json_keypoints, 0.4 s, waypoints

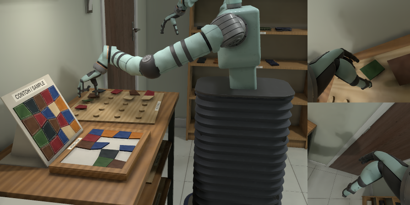R 361 -377 274, 0 0 -100, 91 -42 0, 81, tips 13 -10 103, 18 89 104, 3 90 105. L 651 129 51, 4 -1 -100, -81 -58 -2, 42, tips 12 -2 105, 12 -77 106, 5 -36 62. Base. Camera 88 1537 486, 18 -94 -30, -98 -18 0
{"right": {"points": [360.3, -377.3, 394.2, 314.9, -355.8, 274.2, 406.2, -398.2, 274.3], "thumb": [12.6, -10.4, 103.3], "index": [17.8, 89.0, 104.3], "middle": [3.4, 89.6, 105.3]}, "left": {"points": [646.6, 130.3, 170.9, 626.1, 110.7, 50.3, 676.4, 146.5, 51.7], "thumb": [12.1, -2.2, 104.8], "index": [12.5, -76.7, 105.6], "middle": [5.3, -36.5, 62.3]}, "base": [0.0, 0.0, 0.000]}

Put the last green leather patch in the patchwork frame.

{"right": {"points": [360.4, -377.5, 394.2, 315.0, -356.0, 274.1, 406.2, -398.3, 274.2]}, "left": {"points": [652.4, 118.8, 151.5, 633.7, 100.4, 31.0, 680.1, 134.1, 32.3], "thumb": [12.1, -5.2, 104.8], "index": [12.5, -73.7, 105.6], "middle": [5.3, -36.5, 62.4]}}
